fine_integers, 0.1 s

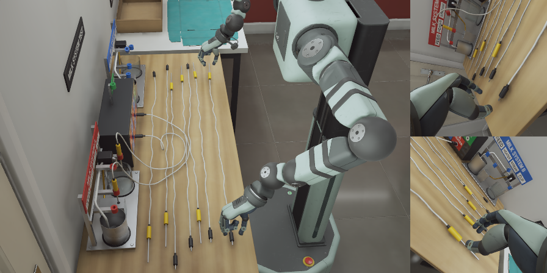R 310 -383 60, -1 -2 -100, 100 -5 -1, 25, tips 12 21 105, 20 59 105, 5 59 105, -9 34 55. L 307 445 57, 2 33 -94, -100 0 -2, 17, tips 12 -18 105, 13 -60 105, 5 -36 63, -9 -34 55. Base. Camera 437 1113 1039, -6 -73 -68, -100 7 1
30961,-38276,5963,22682,21561,-341,2547,1243,2071,10465,2001,5883,10524,514,5873,10502,-853,3374,5546,30703,44527,5734,-20292,20312,3308,1745,1246,-1814,10465,1271,-6020,10530,535,-3618,6264,-870,-3413,5531,0,0,0

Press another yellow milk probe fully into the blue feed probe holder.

30969,-38051,5782,22680,21566,-338,2049,1291,2626,10315,1951,5520,10474,514,5618,10453,-852,3374,5451,30797,44440,5499,-20293,20309,3300,1358,1240,-2000,10464,1264,-5685,10530,503,-3623,6304,-868,-3413,5541,9,0,1
